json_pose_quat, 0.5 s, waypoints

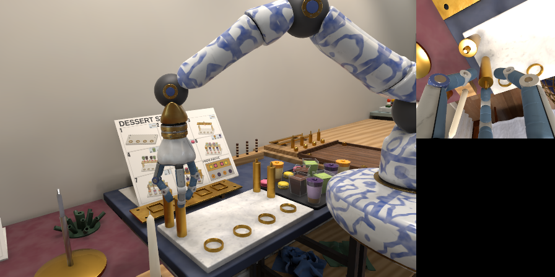R 393 439 118, 0 0 -100, -80 -60 0, 32, tips 0 -24 146, 21 12 146, -21 12 146. Base. Camera -152 753 399, 78 -58 -22, -61 -79 -4
{"arm": {"position": [0.393, 0.439, 0.118], "rotation": [0.002, 0.894, -0.447, 0.001], "gripper": 0.032, "thumb": [0.000, -0.024, 0.146], "index": [0.021, 0.012, 0.146], "middle": [-0.021, 0.012, 0.146]}, "base": [0.000, 0.000, 0.000]}

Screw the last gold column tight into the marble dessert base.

{"arm": {"rotation": [0.002, 0.905, -0.426, 0.002], "gripper": 0.025, "thumb": [0.000, -0.021, 0.146], "index": [0.017, 0.010, 0.146], "middle": [-0.017, 0.010, 0.146]}}
